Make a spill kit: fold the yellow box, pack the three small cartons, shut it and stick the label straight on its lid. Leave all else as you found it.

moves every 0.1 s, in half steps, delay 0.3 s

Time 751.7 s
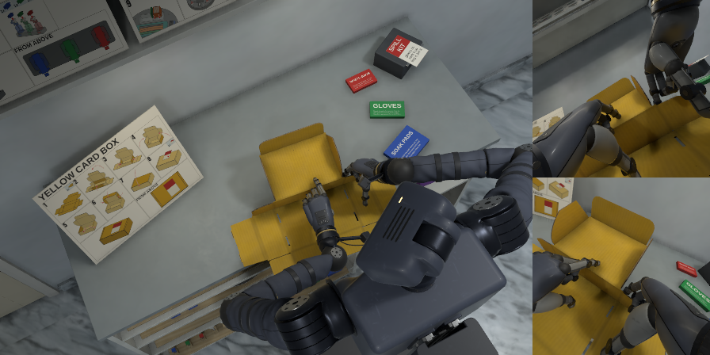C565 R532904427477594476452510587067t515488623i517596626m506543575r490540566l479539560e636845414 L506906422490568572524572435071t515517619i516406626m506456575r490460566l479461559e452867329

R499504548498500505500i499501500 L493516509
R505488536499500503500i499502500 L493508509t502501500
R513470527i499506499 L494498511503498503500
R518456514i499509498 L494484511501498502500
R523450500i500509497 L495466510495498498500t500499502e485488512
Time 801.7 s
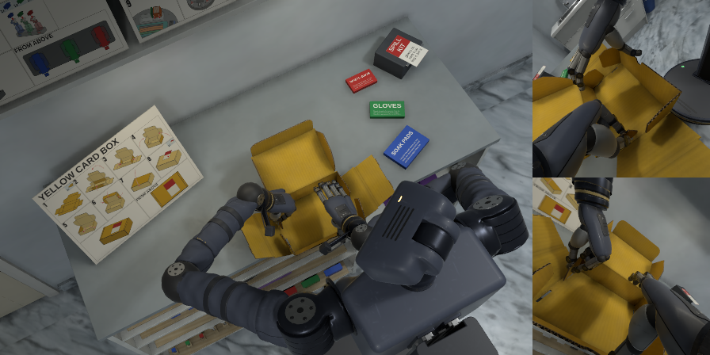C565 R512904406485597521462475589096t514463606i521630607m504631608r488631604l469625583e601863411 L476909405481598493409480464000t517461624i517449625m506455563r490457556l478458551e424829339

R493500520497500499500
R493502520
R493504520497502499500
R493508515490502497500
R495514508485500493500
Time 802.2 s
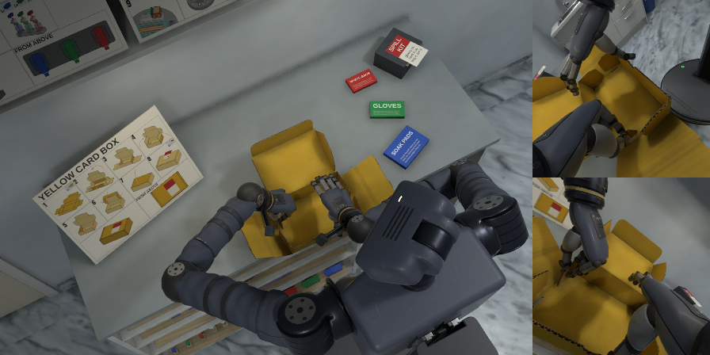C565 R510903410486597518461478589096t515463607i521630607m504631608r488631604l469625583e601862413 L476909405481598493409480464000t517461624i517449625m506455563r490457556l478458551e424829339

R498516505484500491500t500501500e495492508
R498516505485500493500
R498514505488500496500t501501499
R499514503492500495500
Rm501496503
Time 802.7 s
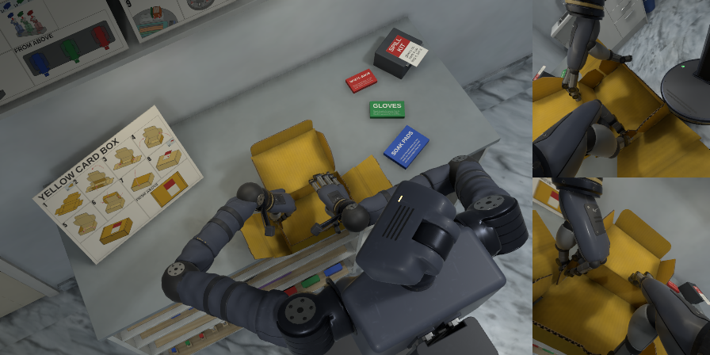C565 R509905412491599507460490591096t515463606i521630607m504632607r488631604l469625583e600860415 L476908405481598493409480464000t517461624i517449625m506455563r490457556l478458551e424829339

Rt502501501m501495504
R501512502493500498500m501494505
Rt502502502m501493505
Rm501493506
R501510502m501492506
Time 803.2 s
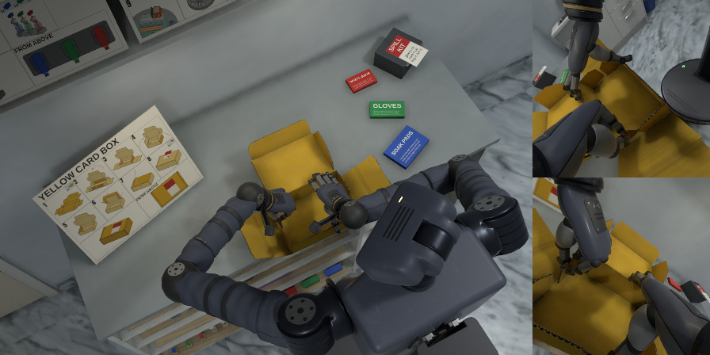C565 R509905412492600504460493591096t515463605i521630607m504634605r488631604l469625583e599860415 L476908405481598494409480464000t516461624i517449625m506455563r490457556l478458551e424828340

R501506502t501502502m501492506
R501500502m501491506
R501500502t500502502m501491506 L501510497
R500502500 L501512497
L501514497
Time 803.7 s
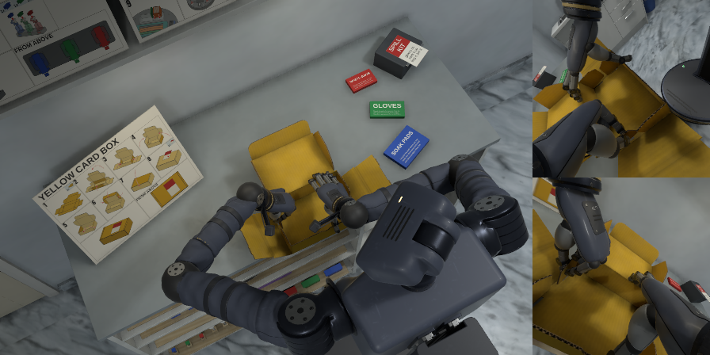C565 R509905413492600504460493592096t516464606i521630607m504632607r488631604l469625583e599860415 L476908405481598494409480464000t516461624i517449625m506455563r490457556l478458551e424828340

R500508500 L501514497
R501514502t499501501m500496503
R501520502m501497502
R501524502m501498502
R501524502
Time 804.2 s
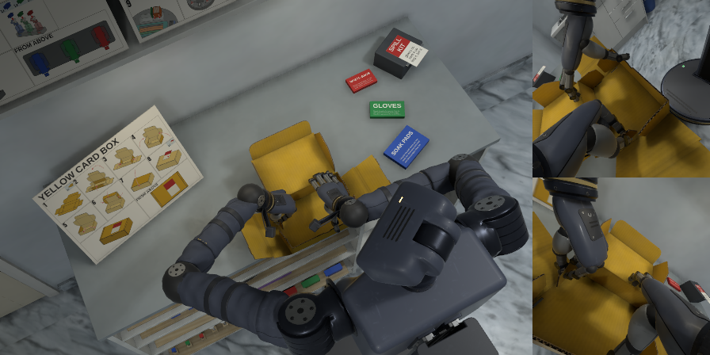C565 R509904412492600504461494592096t516464607i521630607m504628610r488631604l469625583e599859416 L476909405481598494409480464000t517461624i517449625m506455563r490457556l478458551e424829339

Rt499502501m501497503 L500512500
Rm501497503
hold
hold
hold
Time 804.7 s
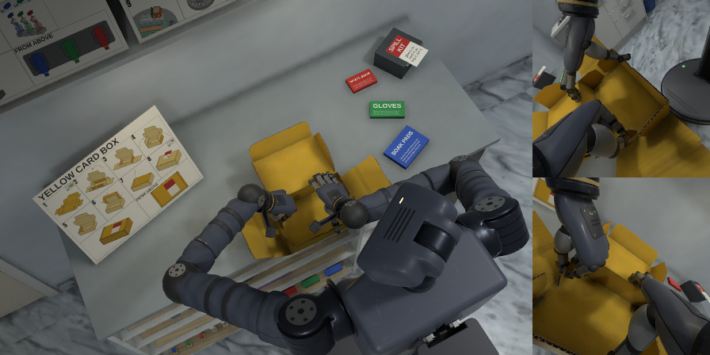C565 R509904412492600504461493592096t515463606i521630607m504630608r488631604l469625583e599860415 L476909405481598494409480464000t517461624i517449625m506455563r490457556l478458551e424829339

R501508504503500501500m502497504
R501498504510500505500t499503503 Lt500470486i505524488
R497496510
R494502513m499502498
R496508512497500497500m499503497
